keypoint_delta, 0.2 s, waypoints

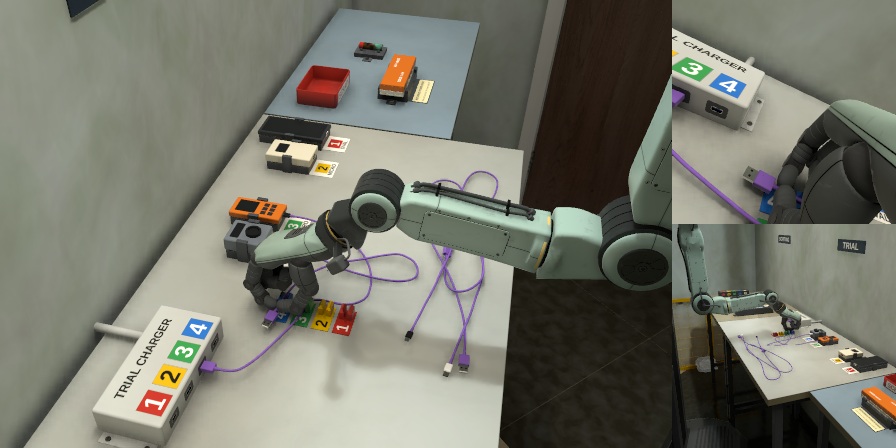R -89 759 741, -13 98 -13, -91 -7 40, 0, tips 22 47 129, 25 63 131, 8 54 77, -13 51 69. Base. Camera 1620, 0 62 78, 100 -1 0

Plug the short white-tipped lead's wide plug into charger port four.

R497508459495496484488496491t501505497i501495497m500500500r500500499 B500500500
